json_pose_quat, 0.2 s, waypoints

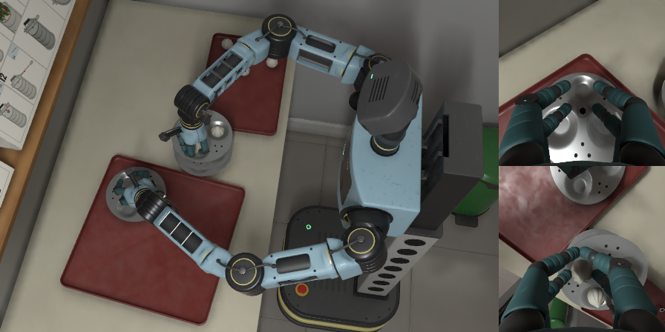R 536 -54 909, 6 5 -100, 61 -79 0, 0, tips 19 -9 130, 19 4 131, -19 22 131, -19 -22 131. L 698 42 818, 50 -55 -67, -74 -68 0, 29, tips 19 22 131, 19 -23 131, -19 -23 131, -19 23 131. Base. Camera 305 699 2390, 4 -44 -90, -99 -14 3
{"right": {"position": [0.536, -0.054, 0.909], "rotation": [0.012, -0.945, -0.324, -0.036], "gripper": 0.000, "thumb": [0.019, -0.009, 0.130], "index": [0.019, 0.004, 0.131], "middle": [-0.019, 0.022, 0.131], "ring": [-0.019, -0.022, 0.131]}, "left": {"position": [0.698, 0.042, 0.818], "rotation": [0.164, 0.837, -0.367, 0.371], "gripper": 0.029, "thumb": [0.019, 0.022, 0.131], "index": [0.019, -0.023, 0.131], "middle": [-0.019, -0.023, 0.131], "ring": [-0.019, 0.023, 0.131]}, "base": [0.000, 0.000, 0.000]}

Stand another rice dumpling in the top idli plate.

{"right": {"position": [0.535, -0.058, 0.887], "rotation": [0.014, -0.942, -0.332, -0.038], "thumb": [0.019, -0.007, 0.129], "index": [0.019, -0.001, 0.129], "middle": [-0.019, 0.018, 0.130], "ring": [-0.019, -0.018, 0.130]}, "left": {"index": [0.019, -0.022, 0.131], "ring": [-0.019, 0.023, 0.132]}}
